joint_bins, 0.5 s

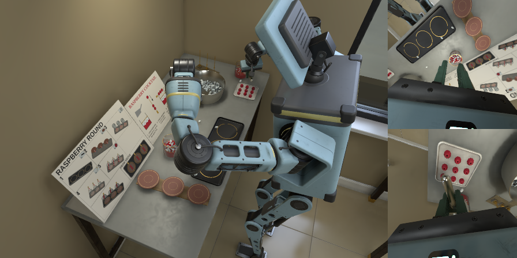R joints 118 80 -120 128 -112 90 -72, 338 -442 980, 5 -33 -94, 85 51 -13, 15. L joints 117 39 -83 102 105 -103 20, 438 181 1188, 0 -1 -100, 71 70 0, 25. Torso joints 498. Base. Camera 81 900 1970, 27 -62 -74, -91 -42 1

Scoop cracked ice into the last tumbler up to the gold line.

134 138 141 94 188 125 74 0 128 128 128 128 128 128 128 57 128 128 128 128
